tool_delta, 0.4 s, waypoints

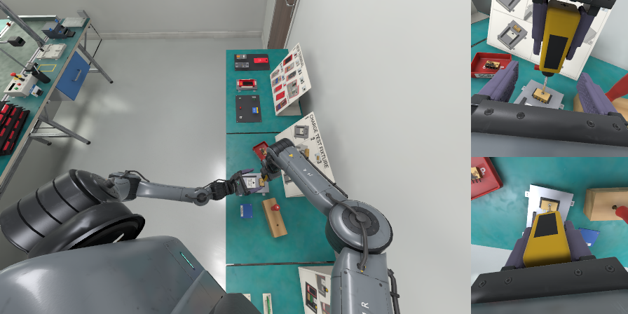R 161 773 224, 1 100 0, 40 0 -92, 46. L 101 784 204, 89 31 35, 37 0 -93, 92. Base. Camera 970, 0 92 38, 100 0 0

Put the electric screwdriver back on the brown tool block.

R500501474500500502490 L500500501 B500500500
